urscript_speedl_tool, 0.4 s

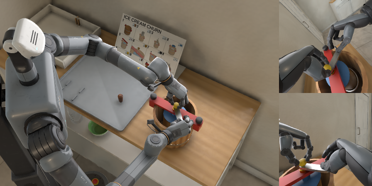R 167 1322 853, 22 59 78, 94 -35 1, 13, tips 17 32 123, 25 62 125, 6 62 125, -13 40 67. L 144 1313 936, 0 100 2, -91 -1 41, 18, tips 18 -30 124, 25 -63 125, 6 -64 124, -13 -40 59. Base. Camera 1572, -2 79 61, 100 2 0

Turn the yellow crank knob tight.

speedl(in_tool([0.000, 0.000, 0.000, 0.00, 0.00, 0.00]), a=5) # right
rq_move(221) # right
set_thumb([0.000, 0.000, 0.000]) # right
set_index([0.000, 0.000, 0.000]) # right
set_middle([0.000, 0.000, 0.000]) # right
set_ring([0.000, 0.000, 0.000]) # right
speedl(in_tool([-0.005, 0.003, 0.004, -0.01, -0.02, 1.91]), a=5) # left
rq_move(248) # left
set_thumb([0.000, 0.000, 0.000]) # left
set_index([0.000, 0.000, 0.000]) # left
set_middle([0.000, 0.000, 0.000]) # left
set_ring([0.000, -0.003, -0.002]) # left
set_base([0.000, 0.000, 0.000])
